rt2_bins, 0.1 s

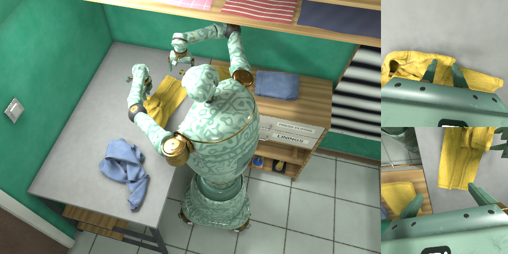R 451 -218 206, 0 1 -100, 84 54 1, 110. L 581 -38 53, -1 0 -100, 34 -94 0, 36. Base. Camera -374 668 1501, 36 -40 -84, -78 -63 -2

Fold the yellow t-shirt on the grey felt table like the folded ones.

0 128 128 128 128 128 128 0 129 128 120 127 128 130 171 128 128 128
